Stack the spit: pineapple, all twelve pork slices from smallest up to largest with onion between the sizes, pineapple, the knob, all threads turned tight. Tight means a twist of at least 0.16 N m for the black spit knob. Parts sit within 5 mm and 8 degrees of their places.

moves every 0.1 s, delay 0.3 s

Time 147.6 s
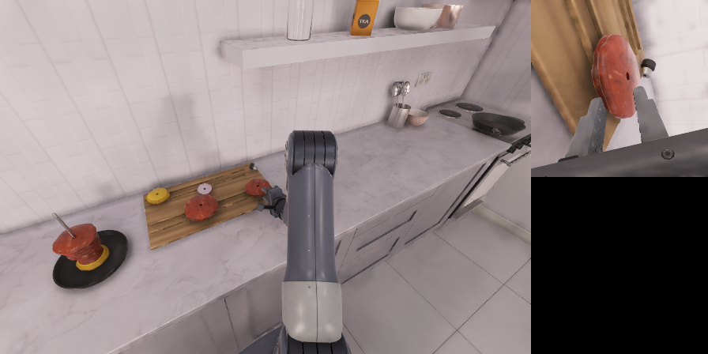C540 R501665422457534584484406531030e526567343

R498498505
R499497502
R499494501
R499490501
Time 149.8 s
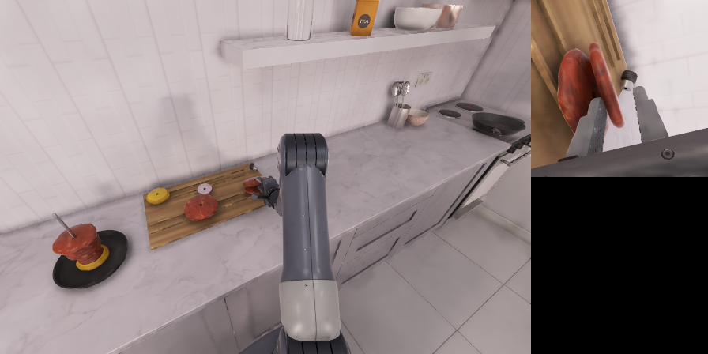C540 R494659434456527586487404524030e522569345

R490505520491500495492
R492508517492500496500
R494508514495500498500
R495505509496500498500
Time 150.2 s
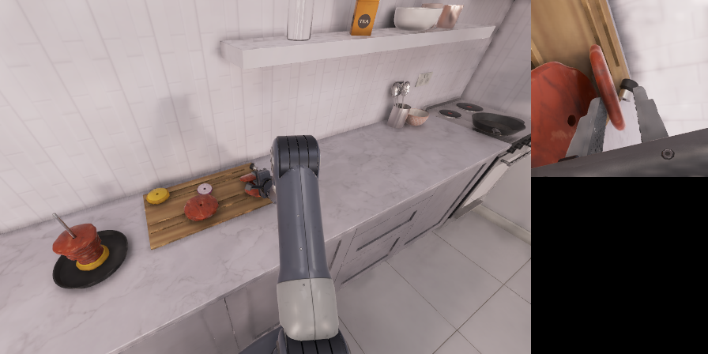C540 R489660444457536583483407532030e518571346

R496502506497500498500
hold
R500499500
hold
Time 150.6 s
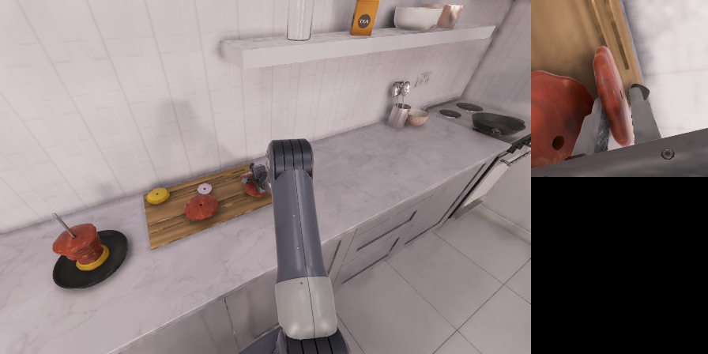C540 R486663451459546579479411541022e516574348

R501499499500500500497
hold
R500497500501500501500
R499495501504500502500
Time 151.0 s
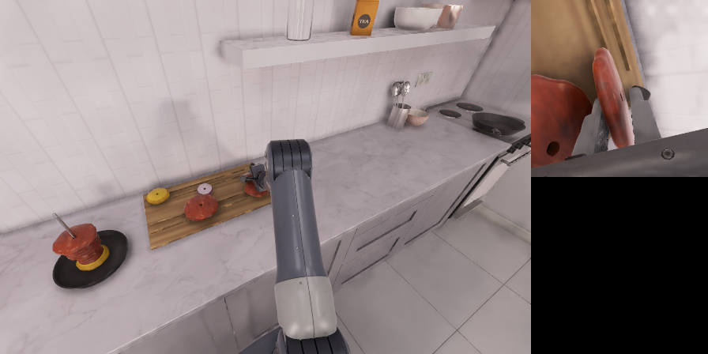C540 R485663452460547578478412542021e516574349

R500492500507500503496
R501490498509500505500
R502487496511500506500
R503486495512500506500
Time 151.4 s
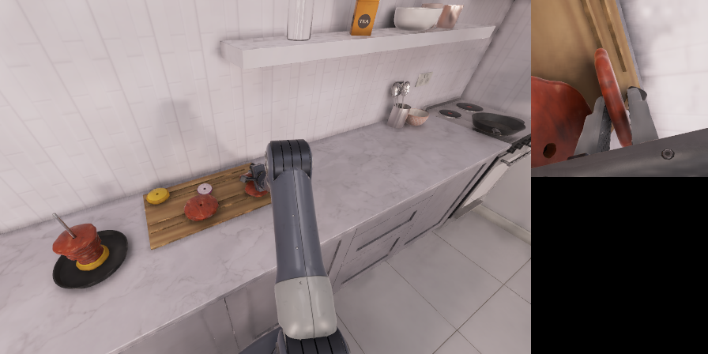C540 R485662452459544580480410539016e516574349

R503486494511500505500
R503487495509500504500
R503490496506500503500
hold
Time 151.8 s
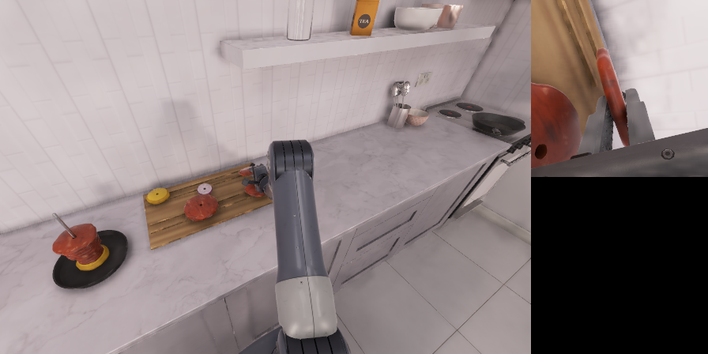C540 R486657451456527586488404524015e517575349

hold
hold
R496487493501501500500
R490475486
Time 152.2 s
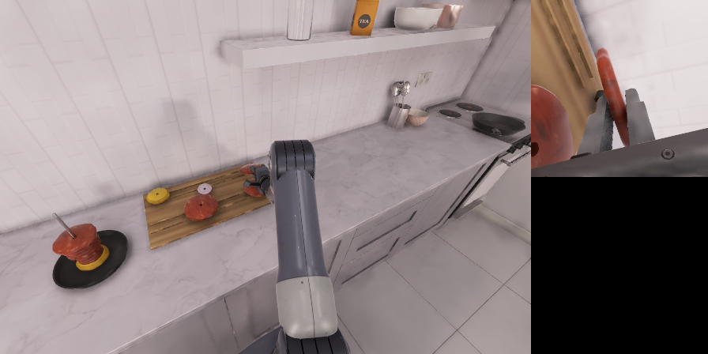C540 R486654450455520587491402517015e518575349

R480469475502502501500
R472471465502503501500
R466473459503503501500
R463474457504503501500
R461477456503503501500
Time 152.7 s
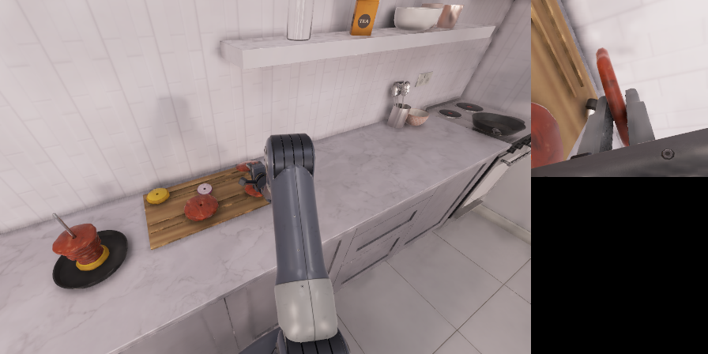C540 R482646443457518588492402516015e514567343

R459479457503503501500
R458481458504504501500
R458482458504504501500
R457483459504504501500
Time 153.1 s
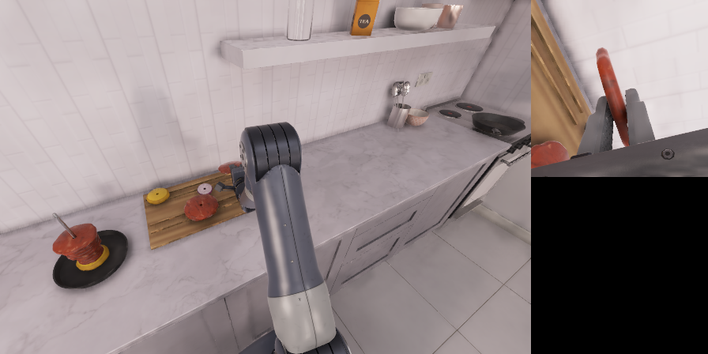C540 R466635425461514591494401513015e504556330

R456483459504504501500
R455484460504504501500
R454484461504504501500
R453485462504504501500
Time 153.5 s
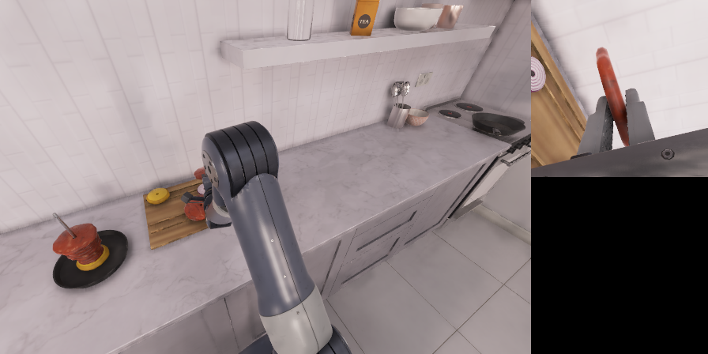C540 R447628407466508594496400507015e492551317

R453486462504504501500
R452487463504504501500
R452487465504504501500
R450487465504503501500
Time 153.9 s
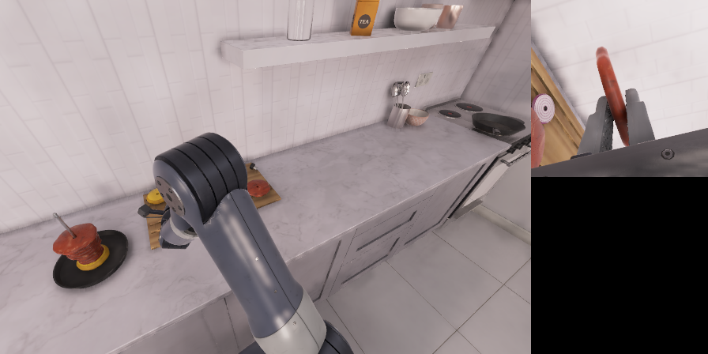C540 R427621389472503596498400502015e481550305

R451489466504503502500
R450490467504503502500
R448490467503503501500
R449491469503503501500
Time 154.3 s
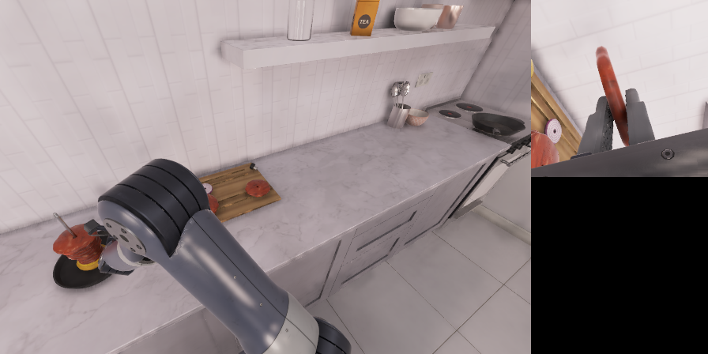C540 R405616373478497597499400497015e470555295

R448493470504503501500
R452496473503502501500
R458498476502502501500
R468501482502501501500
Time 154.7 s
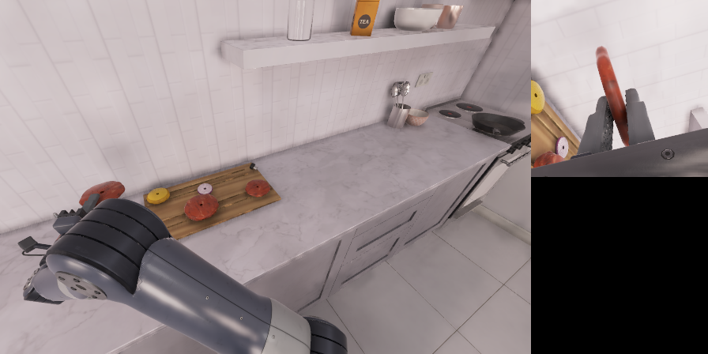C540 R382612358484492598501400492015e457565288

R477504487502500500500
R489503493
R498500497
hold
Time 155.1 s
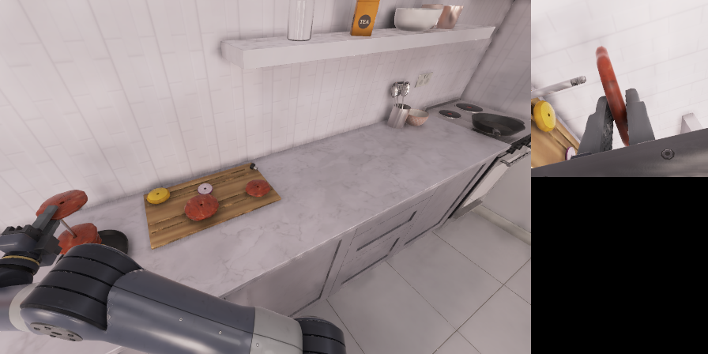C540 R363612348487489599501401489015e445580282

hold
R501499500
hold
R498500500
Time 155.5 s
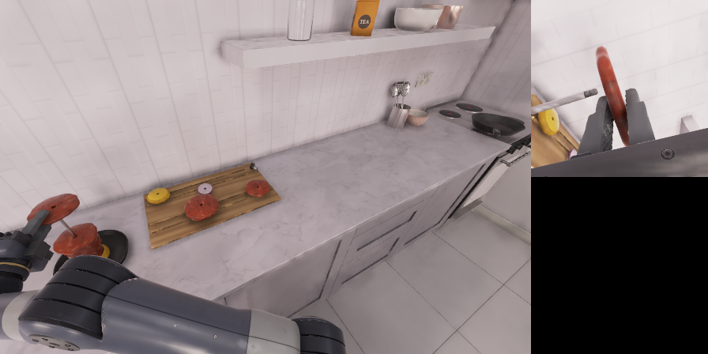C540 R360613346487488598501401488015e443583281

R493502499
R492504499
R496505499
R501504499
R502504499
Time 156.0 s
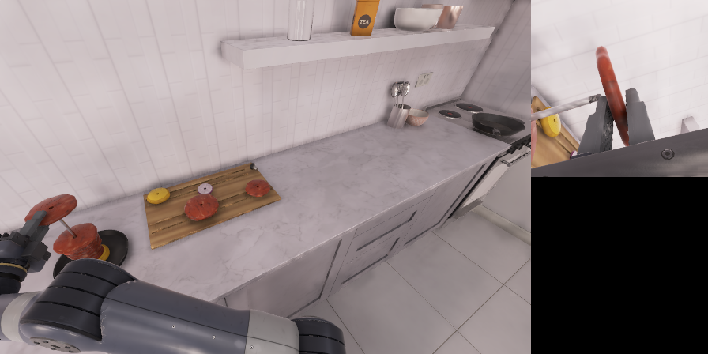C540 R358614346487488598501401488015e442585281

R502504500
R501503500
hold
hold
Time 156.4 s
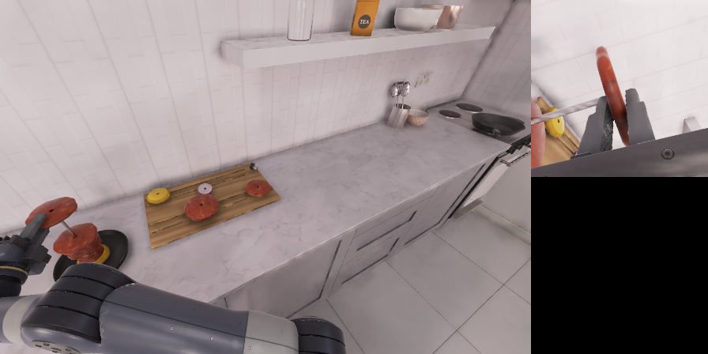C540 R357616346487488598501401488015e441588281

R502499500
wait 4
R503498500
hold
hold
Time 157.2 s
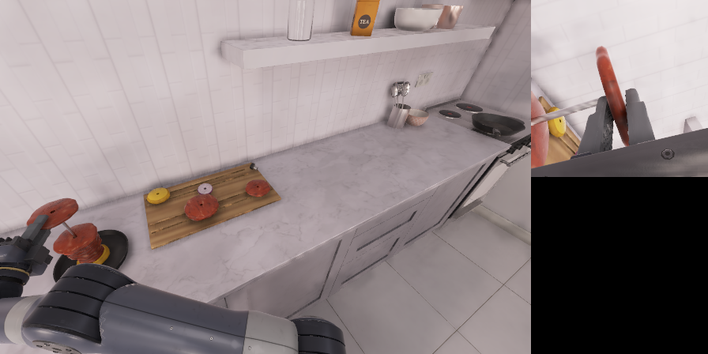C540 R357617346487488598501401488015e441588281

hold
R502506500
R502515500498501501500
R502523500496501500500
R501527499494500499500
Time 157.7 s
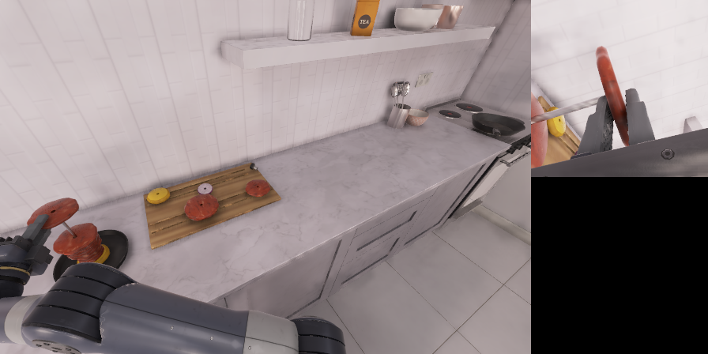C540 R357617346487488598501401488015e441588281

R501527500493500499500
R502523500493500500500
R502519500494500500500
R502516500494500499500
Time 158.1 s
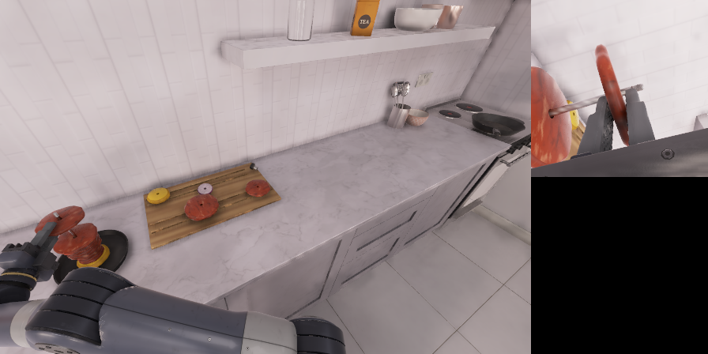C540 R357627346488494599500400494015e439592281

R501511500495500499500
R501506500497500500507
R501501500
R502497500
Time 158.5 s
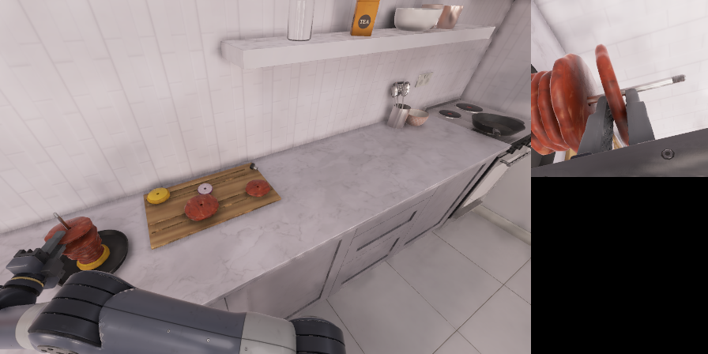C540 R357636346488504599499400504015e439594282

R502496500
hold
hold
R502498493
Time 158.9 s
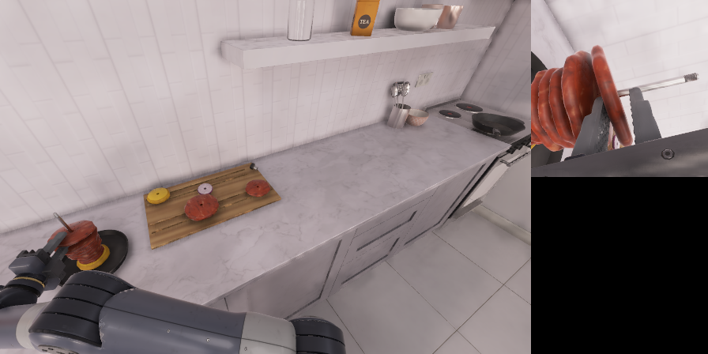C540 R357638346488507599499400507023e439594282

R503498485
R504499475
R505499469
R505499472
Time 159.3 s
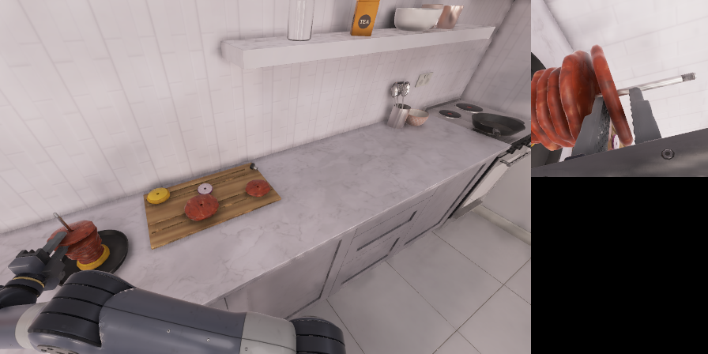C540 R358637345488507599499400507023e439593281

R506498480500500500507
R517497486499499500500
R531495491
R545496504499498500500
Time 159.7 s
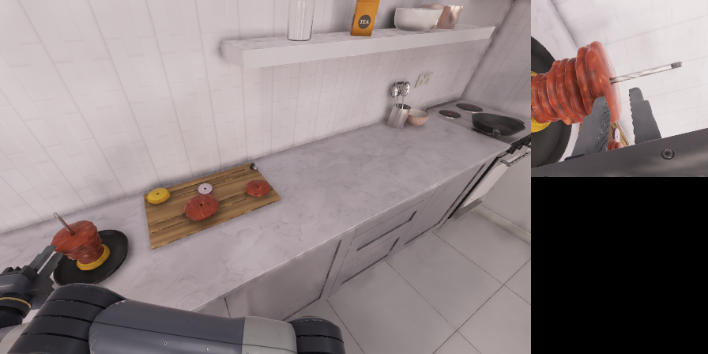C540 R359637334487507599499400507022e439591275

R554500517498497499500
R558502526497497499500
R557503530497498499500
R555503532497498499500
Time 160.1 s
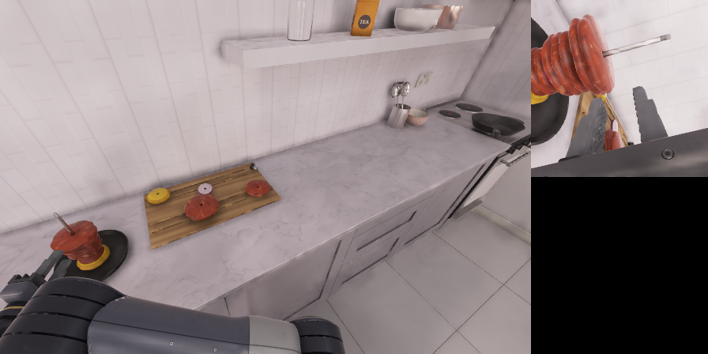C540 R371636331485508599499400508029e445579274

R554504532497497499500
R555505534497497499500
R555505534497497499500
R553505534496496499500
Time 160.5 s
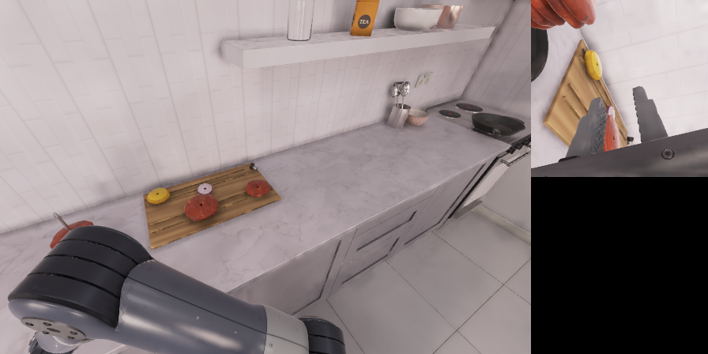C540 R395638343480512597497401512029e456564281

R553505534496496499500
R552506535497497500500
R552506535497497500500
R552506535497496499500
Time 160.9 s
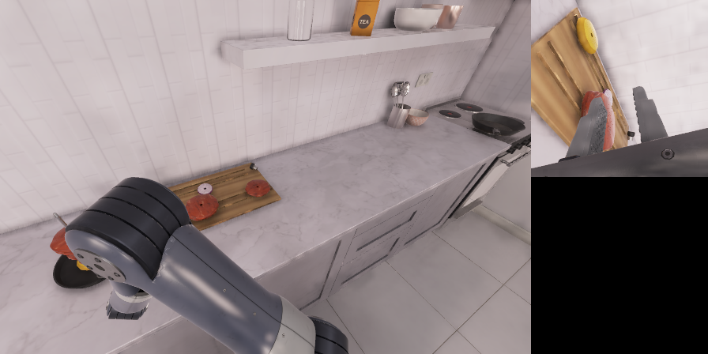C540 R418640358475517595494401516029e468555292

R552507535497496499500
R550507535497496499500
R550507535497496499500
R550508535497496500500
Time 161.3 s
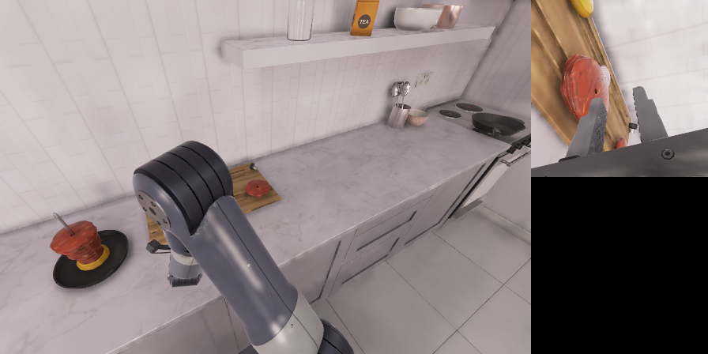C540 R440643374469522593492402520029e480551305

R550509536497497500500
R551509537497497499500
R550510537497496499500
R548511536497496499500
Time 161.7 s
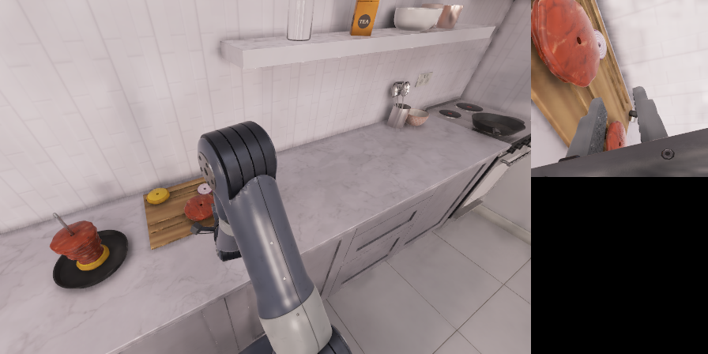C540 R462647390464526590490404524029e495551319

R548513536497497499500
R542513533498497500500
R536515530499498500500
R525516523499498499500
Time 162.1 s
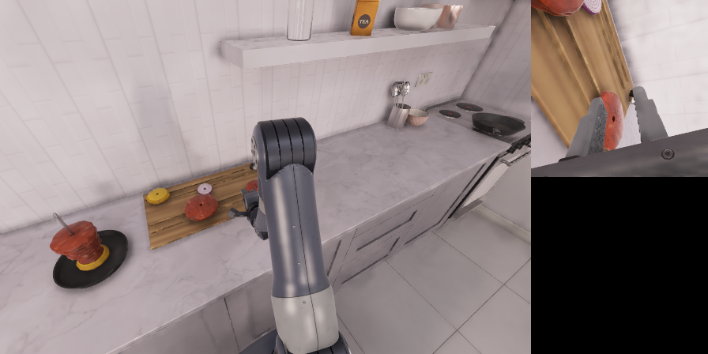C540 R484652406460531586487405528029e513554330

R515516517
R506509508
hold
R500499499
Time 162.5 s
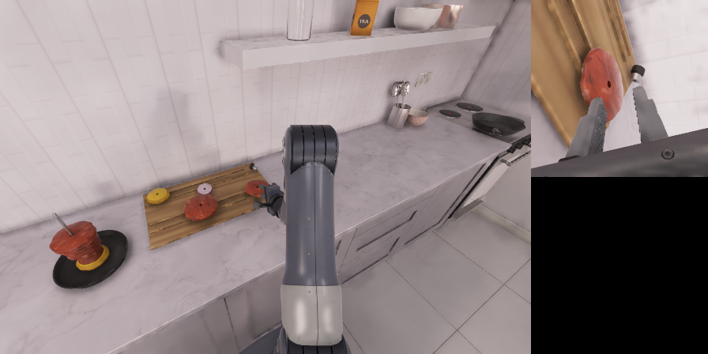C540 R499659420457534584485406530029e524561339

hold
hold
hold
hold
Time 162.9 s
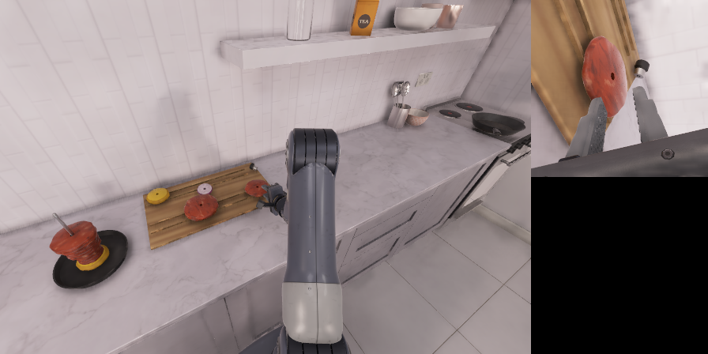C540 R501661422457534584484406530029e526564341

R499500499
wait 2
R500499499
hold
R499504501
R498512503
R497516505
R497514505
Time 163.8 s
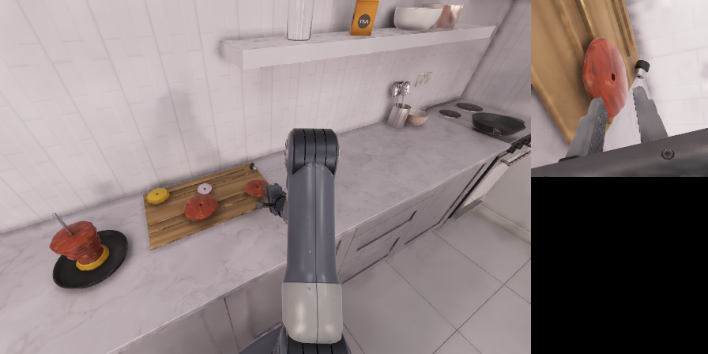C540 R501661422457534584484406530029e525564341

R498508505
R498504505
R497500505
R496496506
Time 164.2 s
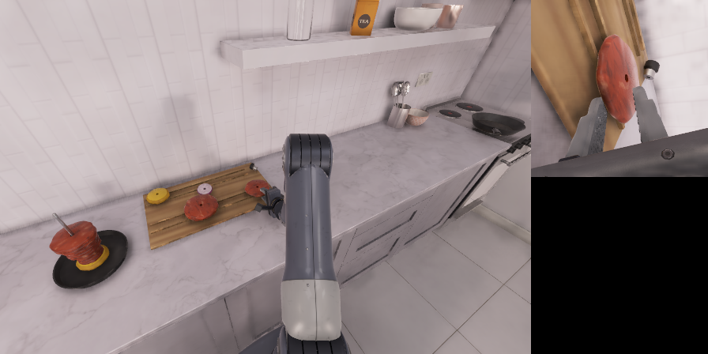C540 R499668424457534584484406530029e525569345

R497495507
R497496506
R497498505
R498498504
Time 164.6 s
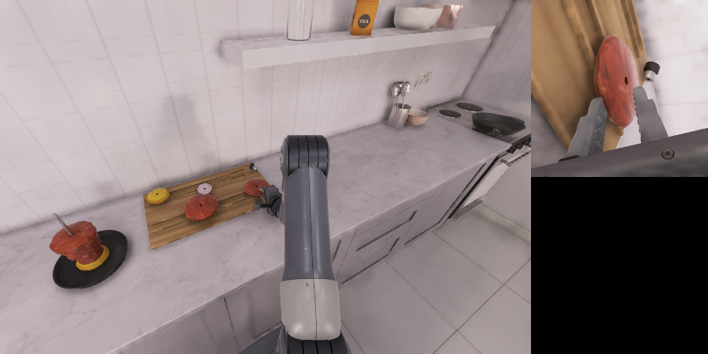C540 R498667427457534584484406530029e524570346

R499499503
hold
R500501498
R501503497
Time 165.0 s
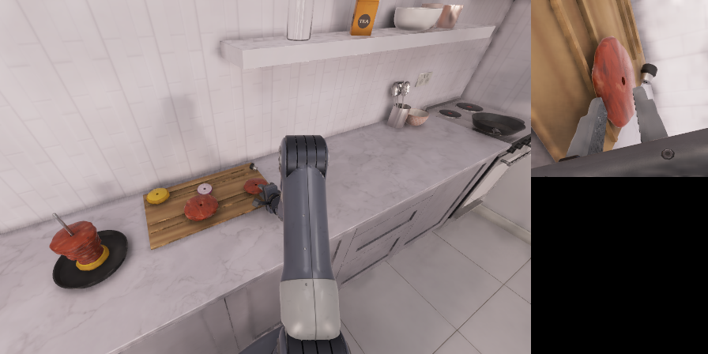C540 R497667430457534584484406530029e523570346

R501505497
R501506498
R501504499
hold
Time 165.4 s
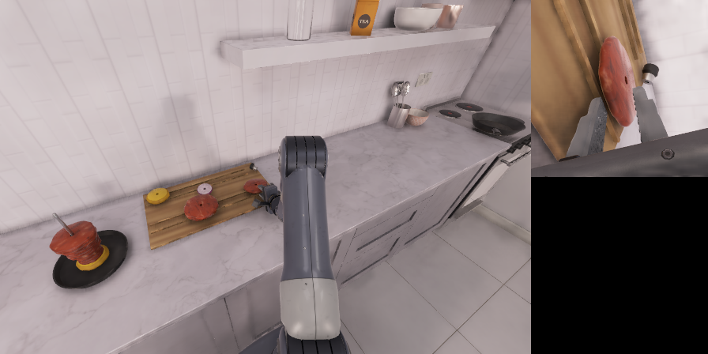C540 R497668429457534584484406530029e523571347

R501500499499500500500
hold
hold
R501496497
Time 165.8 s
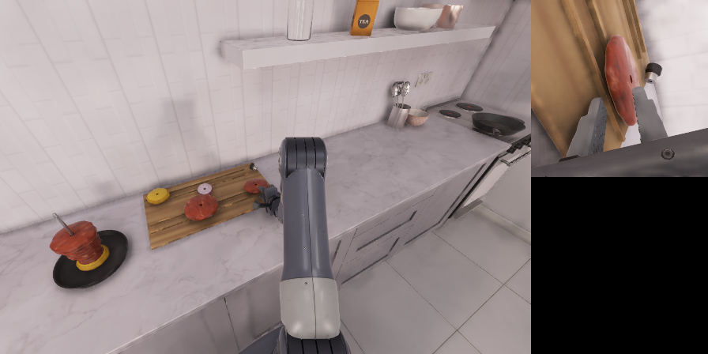C540 R497669429457534584484406530029e523572348

R502491495500500500500
R502485497
R500483501
R496483507497500499500
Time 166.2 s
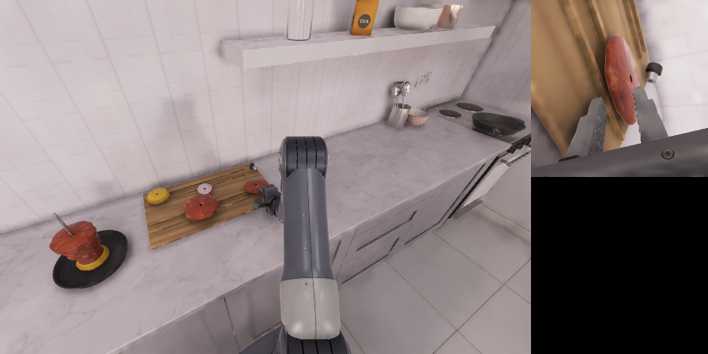C540 R497668428457534584484406531029e523571347

R492486513493499497500
R488490521489499495500
R485495527487500493500
R486497526487500493500
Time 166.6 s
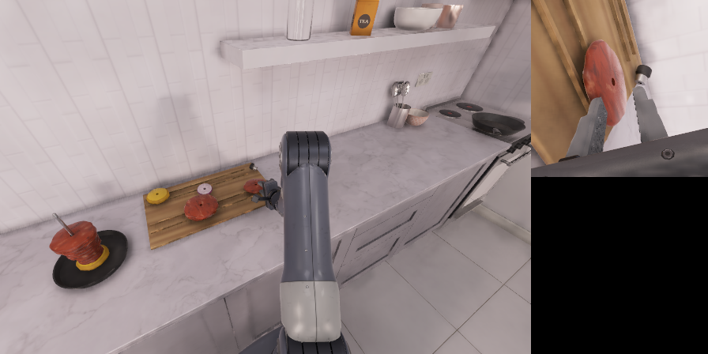C540 R496661430457537582483407533029e523566343

R490499521489500495500
R493500517492500496500
R495501510495500497500
R498500503
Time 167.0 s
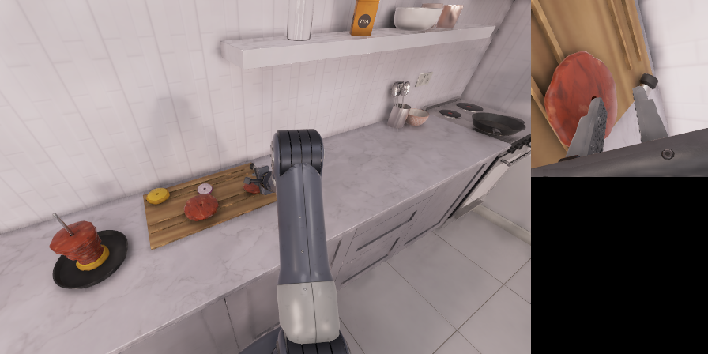C540 R490659441461556574474417549029e519565342

hold
hold
hold
R500500499501500500500
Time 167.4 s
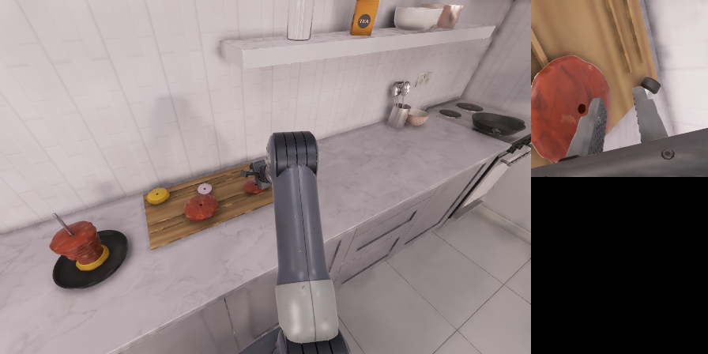C540 R488660445464561570472421555029e517567343

R499504500504500502500
R499508502507500504500
R500509502508501504500
R501509502507501503500
R500505502
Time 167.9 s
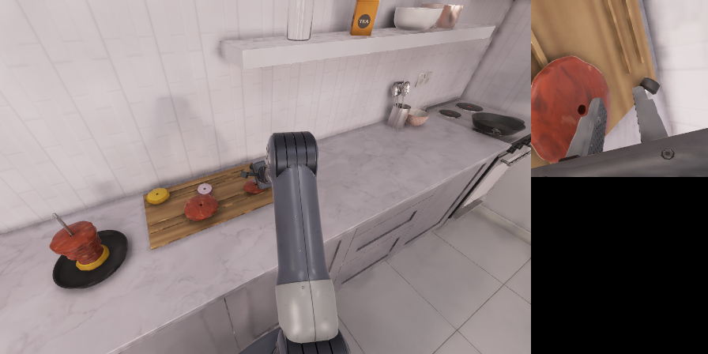C540 R488661446463559571473419552029e517567344

R501503500502500501500
hold
R501500499
hold
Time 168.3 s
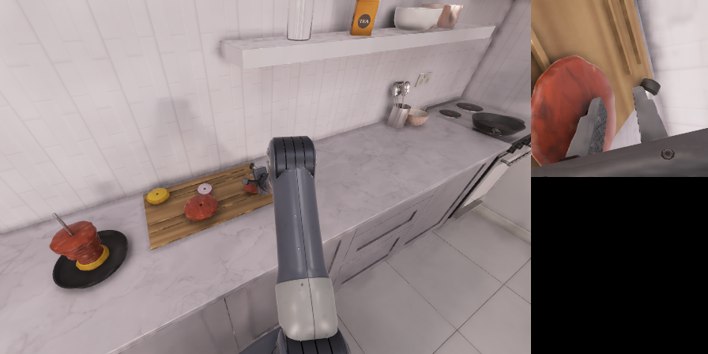C540 R488665447461551577477414545029e517571347

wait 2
R500500500
hold
R500501499
hold
R501501498
R501500497
